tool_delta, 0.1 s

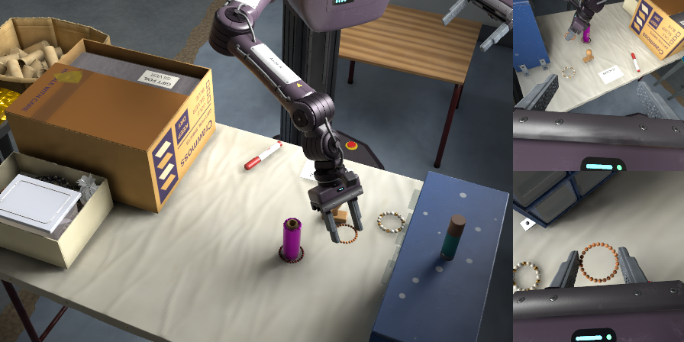R 190 1105 916, 29 84 -45, -85 0 -53, 54. L 476 820 1273, -71 54 -44, -56 -6 82, 110. Camera 1958, -1 71 71, 100 1 0

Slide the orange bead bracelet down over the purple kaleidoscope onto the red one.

R493534461491499514494 L500500500
